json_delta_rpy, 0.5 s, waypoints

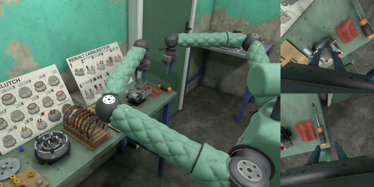R 732 -369 972, 0 0 -100, -2 -100 0, 46. L 802 -155 974, 0 0 -100, -80 -60 0, 37. Base. Camera 49 835 1626, 52 -68 -52, -79 -61 2

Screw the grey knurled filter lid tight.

{"right": {"position": {"x": -0.2, "y": 0.1, "z": 0.2}}, "left": {"position": {"x": -0.2, "y": -0.1, "z": -1.2}, "rotation": {"roll": 0.1, "pitch": 0.1, "yaw": 16.0}, "grip": 0.47}}
